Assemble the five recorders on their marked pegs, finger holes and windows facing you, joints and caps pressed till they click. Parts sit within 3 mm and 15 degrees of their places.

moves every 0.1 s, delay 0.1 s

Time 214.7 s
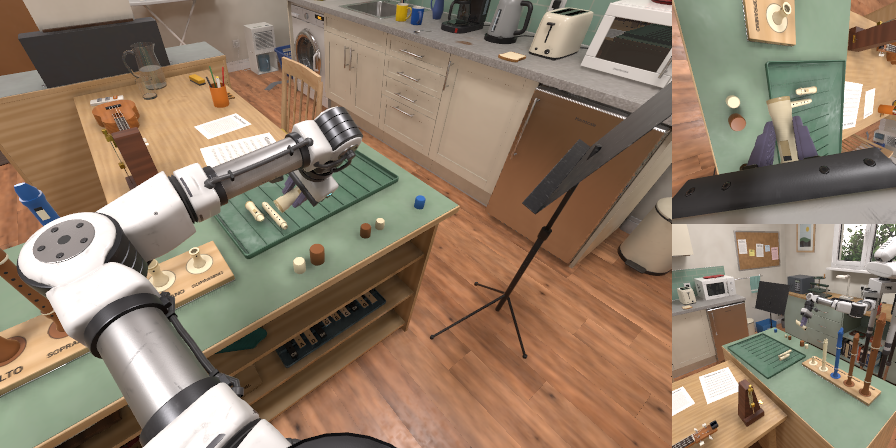C543 R472609387458582540433443548025e430568299

R458481484523485492500e470513453
R458480484522486491500e472515450
R458480483523487490500e476518448
R458479483523488489500
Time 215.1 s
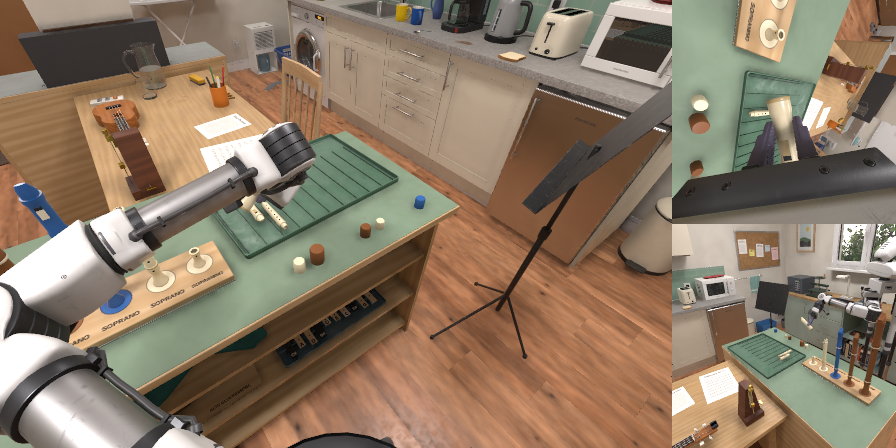C543 R452599379457569559418443507025e418574278

R457479482523489488500
R455478482523489487500
R454478481522490486500e494533446
R454479481521492486500e500533451
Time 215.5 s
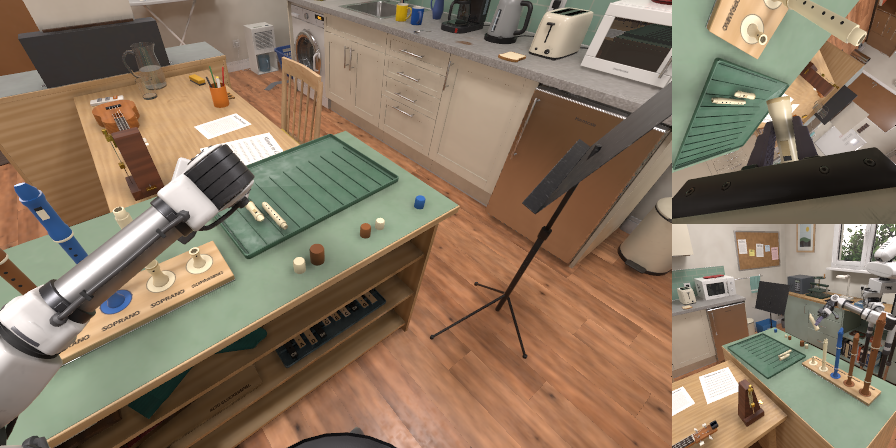C543 R435591372458556571411459480025e414588255

R453480481520493487500e504535455
R452482483518494487500e507534461
R450487487516496488500e510533470
R451494491515497490500e511530477
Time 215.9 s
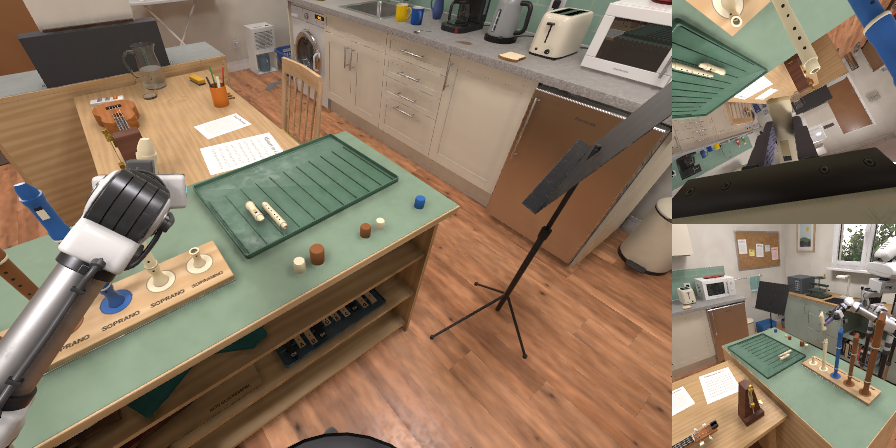C543 R415583364460542581408485463025e417602238

R461505500511497492500e509525489
R473513508507498495500e507520500
R486514511503499498500e504513503
R493510508
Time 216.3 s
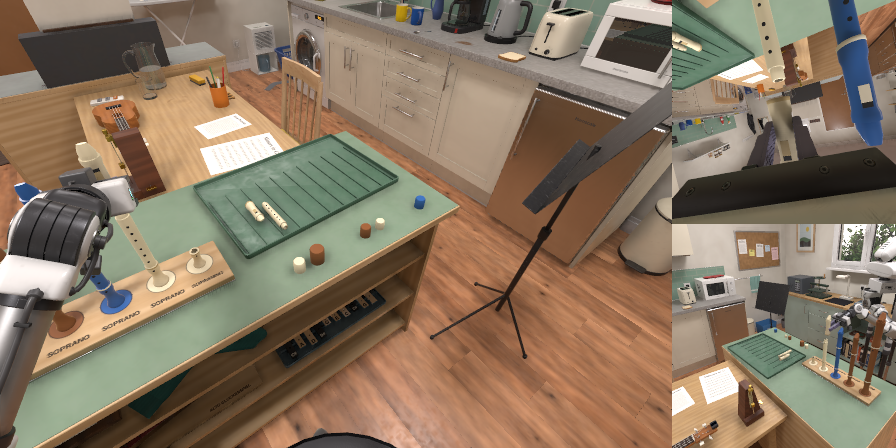C543 R400585364461534586409500459025e420610236

R498505504
R500502501
hold
hold
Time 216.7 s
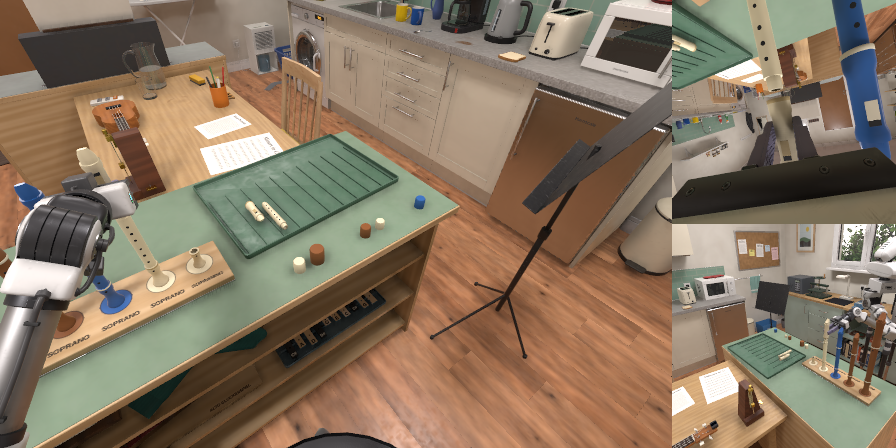C543 R399587366461534586409500458025e420611237

R500500500
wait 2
R500503500
R500505499501499500500
R500506499
R500506500500499499500
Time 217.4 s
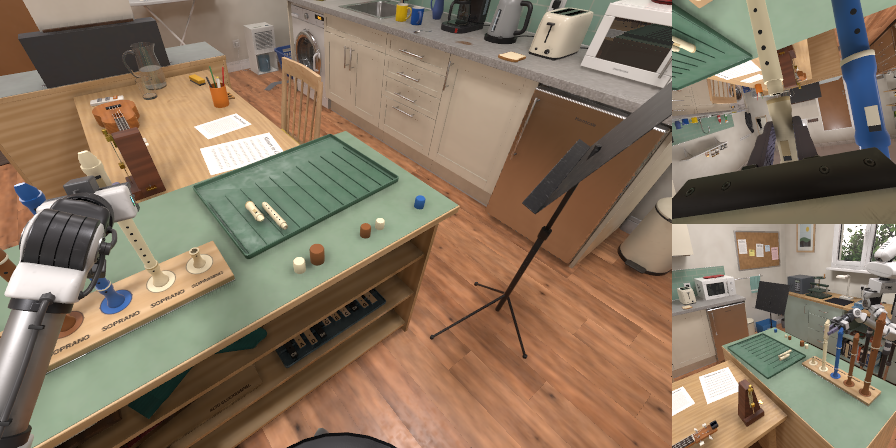C543 R399589366460534585409501458025e421613236

R500506500
R500506500
hold
hold
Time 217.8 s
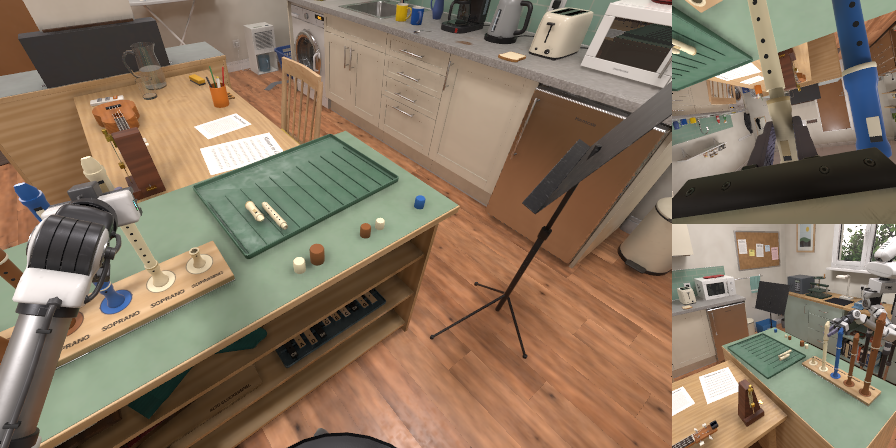C543 R399591366460534585410501457025e422614236

hold
R500505500
R500509501
R500511501499500500500
R500510501498500500500
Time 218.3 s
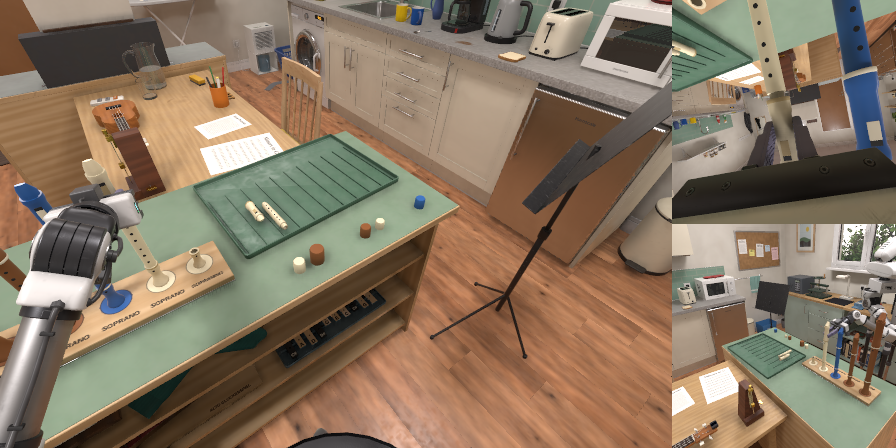C543 R399593366460534585410501457025e422616236

R499510502497500499500
R499510502
hold
hold
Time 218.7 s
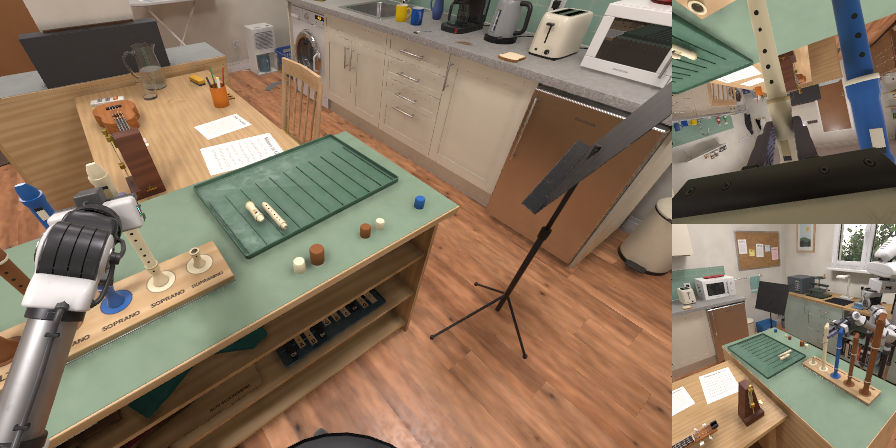C543 R399594366460534585410500457025e422617237

R499508502
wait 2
R499504501499500499500
R500501500500500500515
R500500500
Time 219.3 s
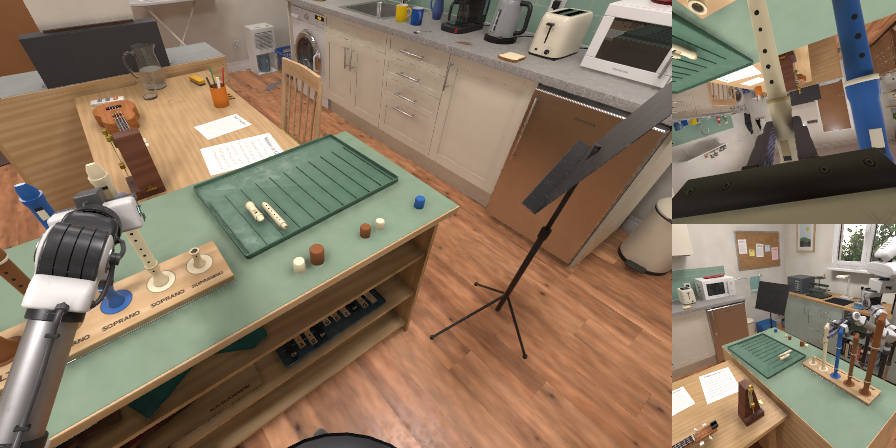C543 R399594366460534585410501457025e423617236

hold
hold
hold
hold
R504497492e500497493
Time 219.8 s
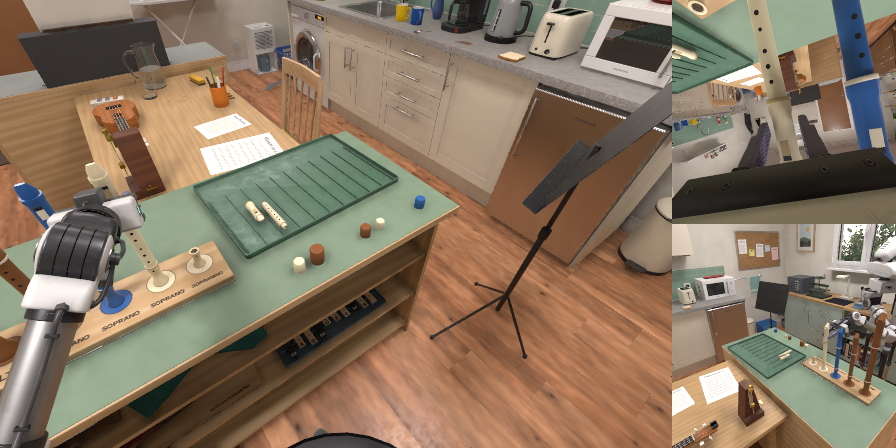C543 R399594366460534585410500457040e423617236

R509494485500500500487e500496486
R517494481497501503500e500495486
R526497486493503507500e497491490
R529505502488506513500
